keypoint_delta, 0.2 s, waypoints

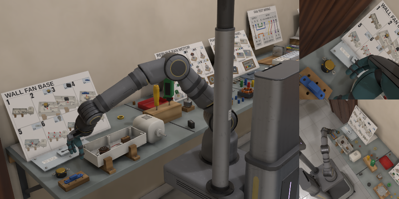R -291 598 1039, 0 100 0, -67 0 74, 49, tips 12 8 105, 18 70 106, 4 70 106. Base. Camera 703, -2 36 93, 100 5 0

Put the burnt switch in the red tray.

R534483551503499497498499504t500499500i500501500m500500500 B500500500
